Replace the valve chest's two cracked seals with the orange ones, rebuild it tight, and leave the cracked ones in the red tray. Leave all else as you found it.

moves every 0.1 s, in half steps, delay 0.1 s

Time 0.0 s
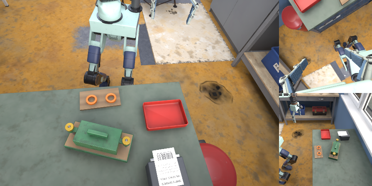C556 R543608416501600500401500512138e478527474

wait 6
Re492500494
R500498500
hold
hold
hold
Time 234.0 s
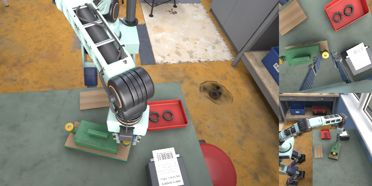C556 R504636297500600500600500493036e459559371

hold
hold
hold
hold
R500502500500546500500
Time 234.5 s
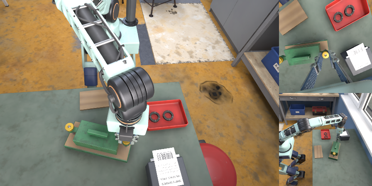C556 R504636297500600500600500494025e458559371

R500502500500592500500
R502502501500610500500
R502502501500612500500
R502502501500612500500
R502502501500612500500
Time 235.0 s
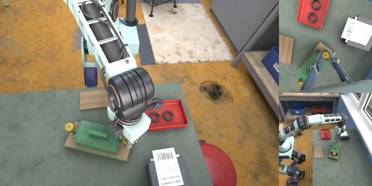C556 R504636296500600500560500420025e463556373

R502502501501610498500e515492506
R501502503500612500500
R501502503500610500500
R501502503500610500500
R503504504500612500500
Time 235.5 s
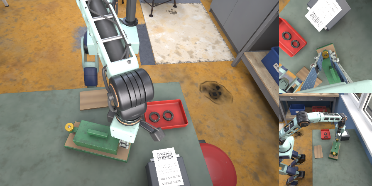C556 R504636296500600500462500408025e468553375

R503504504500612500500
R503504504501610498500
R503504504503610499500
R504504505502612501500
R504504505502610501500e516498504
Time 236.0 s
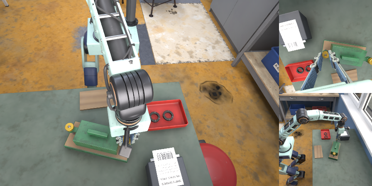C556 R504636296500600500401500488025e475552378

R504504505501610498500
R504504505501612498500
R506504505500610500500
R506504505500610500500
R506506505501612498500
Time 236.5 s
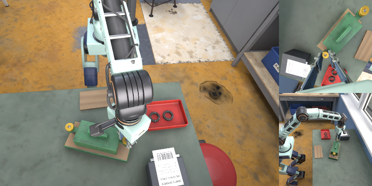C556 R503636296499600499439500579025e480550379

R506506505501612498500
R506506505501612498500
R507506504501610498500
R507506504500608500500
R507506504500604500500
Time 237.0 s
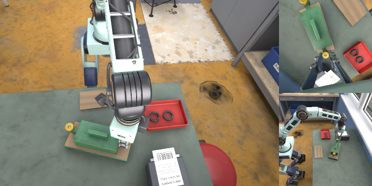C556 R503636296500600500538500592025e486550380

R507506504500572500500
R507506504500534500513
R507506504501512498500
hold
hold
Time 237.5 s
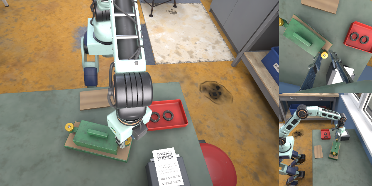C556 R504637297500600500575500566038e489551381

hold
hold
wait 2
R500500500500454500500
R500500500500408500500e476500494
R498500499500390500500
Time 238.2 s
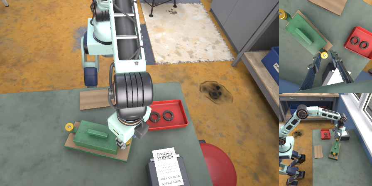C556 R504637297500600500558500582038e489550381

R498498499500388500500
R500498500500390500500
R500500500500390500500
R500500500500388500500
R500500500500388500500
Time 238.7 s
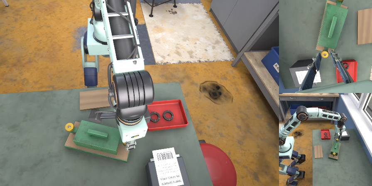C556 R504637297500600500458500591038e483550380

R500500500502390501500
R500500500502390501500
R498500499501390498500
R498500499501388498500e471504492
R500500500500388500500
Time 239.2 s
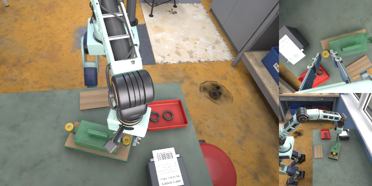C556 R504636297500600500400500509038e477551378

R501500498500390500500
R500500500500390500500
R498500499500388500500
R500500500500390500500
R500500500500388500500
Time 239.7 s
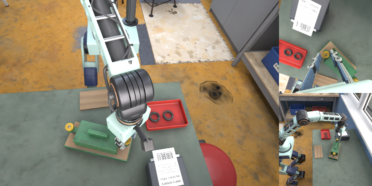C556 R504636296500600500442500418038e471552376

R500500500500390500500e473512491
R500500500500390500500
R498500499500390500500
R500500500500390500500
R500500500500390500500
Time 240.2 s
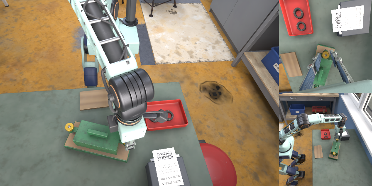C556 R504637297500600500542500409038e465555374

R498500499500390500500
R498500499500388500500
R500500500500396500500
R502500501500430500500e481512493
R500500500500468500462
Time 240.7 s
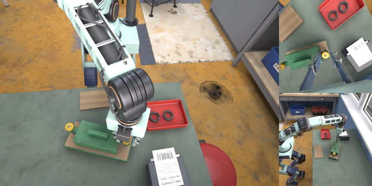C556 R504637297500600500599500485038e460559372

R498500499500488500500
hold
R500500500
hold
hold
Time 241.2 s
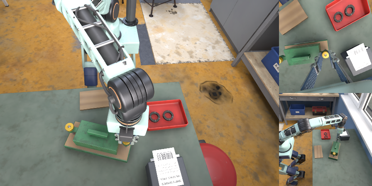C556 R504637296500600500600500494025e458560371

hold
hold
R502500501500546500500
R502500501500592500500
R502500501500610500500
R502500501500612500500
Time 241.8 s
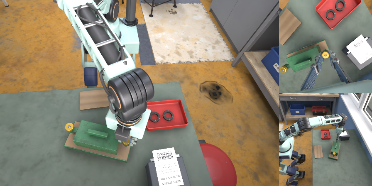C556 R504637296500600500592500462025e460558372

R502500501500610500500
R502502501500610500500
R502502501500612500500
R502502501500612500500
R503502504500610500500e516492508
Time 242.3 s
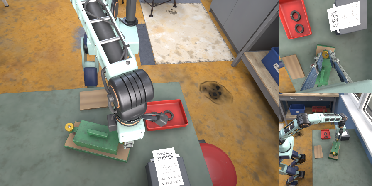C556 R504636296500600500512500401025e466554374

R503502504500610500500
R503502504500610500500
R503502504500612500500
R503502504500612500500
R503502504500612500500
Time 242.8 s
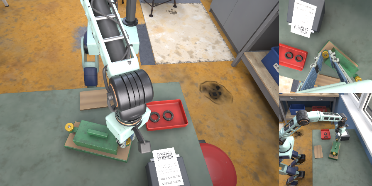C556 R504636296500600500421500439025e472552377

R504504505500610500500
R504504505500610500500
R504504505503612499500
R504504505503612499500
R504504505500612500500
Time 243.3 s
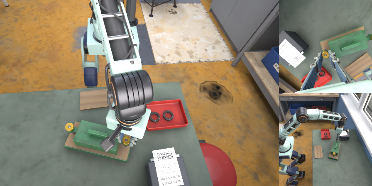C556 R503636296500600500408500539025e478551378

R506504505500610500500e516498504
R506504505500610500500
R506504505501612498500
R506504505501612498500
R506504505500610500500
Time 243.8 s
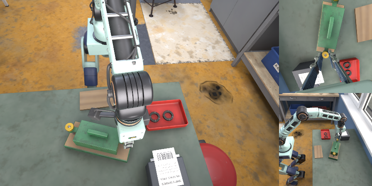C556 R503636296500600500488500599025e483550380

R506504505500610500500
R506506505500604500500
R507506504500570500500
R507504504500534500513
hold
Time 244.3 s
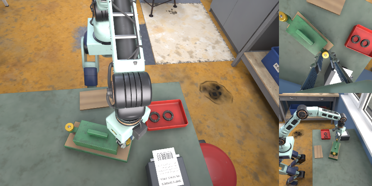C556 R503636296500600499571501570025e489551381

R507504504503502499500
hold
hold
R506504505500498500500
hold
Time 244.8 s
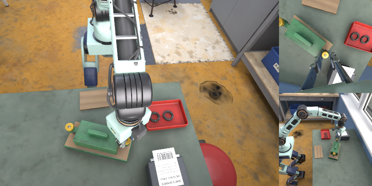C556 R504636296500600500575500566032e489551381

R498500499
hold
hold
hold
R500500500500454500500
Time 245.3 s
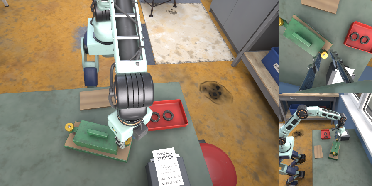C556 R504637296500600500575500566038e489551381

R500500500501408498500
R498500499501390498500
R498500499500388500500
R500500500500388500500
R500500500500388500500e471500494
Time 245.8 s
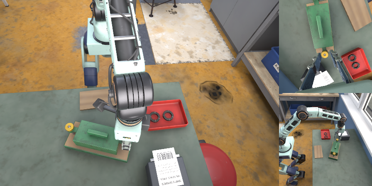C556 R504637296500600500499500600038e485551380

R500500500500388500500
R498498499500390500500
R500500500501388498500
R500500500501388498500
R500500500500390500500
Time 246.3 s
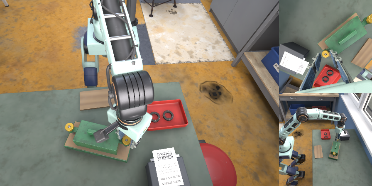C556 R504637296500600500413500549038e479551379

R500500500500388500500
R498500499500390500500
R498500499500390500500
R500500500500390500500
R500500500500388500500e473508491
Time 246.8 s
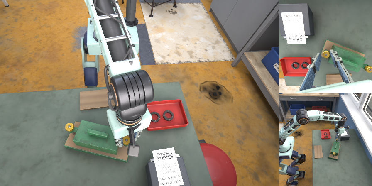C556 R504637297500600500414500449038e473552377

R500500500500390500500
R498500499500390500500
R500500500500388500500
R500498500500388500500
R500500500500390500500
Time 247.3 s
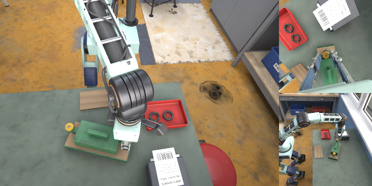C556 R504637297500600500501500400038e467554375

R500500500500390500500
R498500499500390500500e473514491
R498500499500388500500
R498502499500388500500
R500500500498396499500
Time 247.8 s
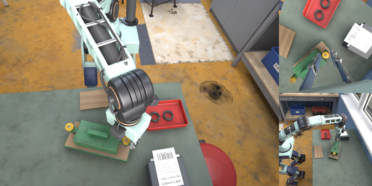C556 R504637296500600500587500451038e461557372

R500500500500430500500
R500500500500466500462
R502500501500488500500
hold
hold
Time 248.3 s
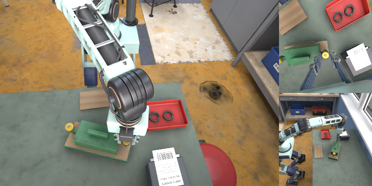C556 R504637297500600500600500494026e459559371

R500500500500500500500
hold
hold
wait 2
R500500500500546500500
R502500501500592500500
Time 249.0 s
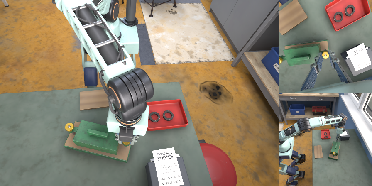C556 R504637297500600500600500494025e459559371

R502500501500612500500e516490508
R502502501500612500500
R502502501500610500500
R502502501500612500500
R502502501500610500500
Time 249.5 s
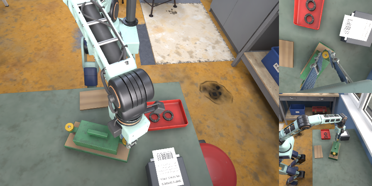C556 R504637296500600500551500414025e463556373

R501502503500610500500
R501502503500610500500
R501502503500612500500
R503502504500612500500
R503502504500610500500
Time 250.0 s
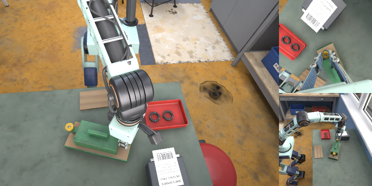C556 R504637296500600500452500412025e470553376

R503502504500612500500
R503504504500612500500
R504504505500610500500e516496504
R504504505501612498500
R504504505501612498500
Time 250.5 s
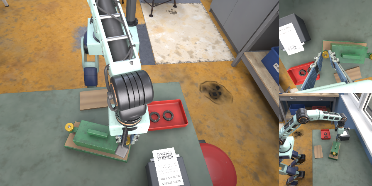C556 R504637296500600499400500498025e475551378

R504504505501610498500
R506504505501610498500
R506504505501610498500
R506504505501610498500
R506504505500612500500
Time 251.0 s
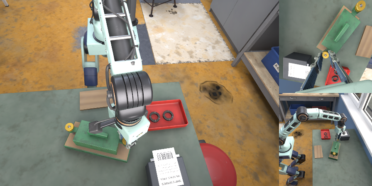C556 R503637296500600500448500585025e481551379

R506504505500612500500
R507504504500612500500
R507506504500612500500
R507506504500604500500
R507506504500570500500
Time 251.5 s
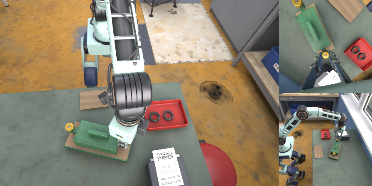C556 R503636296500600500548500587025e488551380

R507506504500532500513
R507506504500510500500
R505504503500502500500
hold
hold
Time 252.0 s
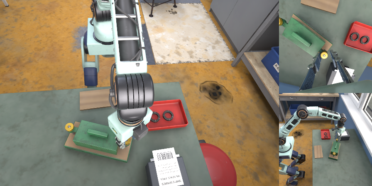C556 R504637297500600500575500566038e490551381

hold
R500500500500458500500e484498496
R500500500500414500500
R498498499501396498500
R500498500501396498500
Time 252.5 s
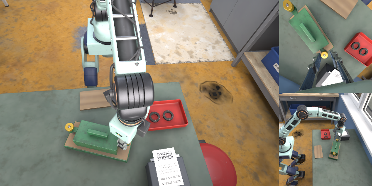C556 R504637297500600500542500591038e487550381

R500500500500398500500
R500500500500396500500
R498500499500396500500
R498500499500396500500
R500500500501398498500
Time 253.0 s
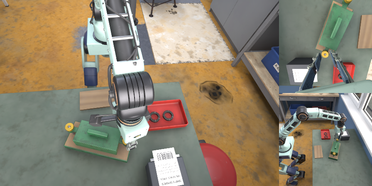C556 R504637296500600500449500586038e482550379

R500500500501398498500
R498500499500398500500
R500500500500398500500
R500500500500398500500e475506492
R500500500500398500500
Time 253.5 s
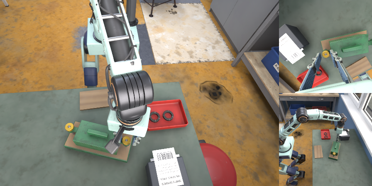C556 R504637297500600500400500507038e477551378

R500500500500398500500
R500500500500398500500
R498500499500396500500
R498500499500396500500
R500500500500398500500
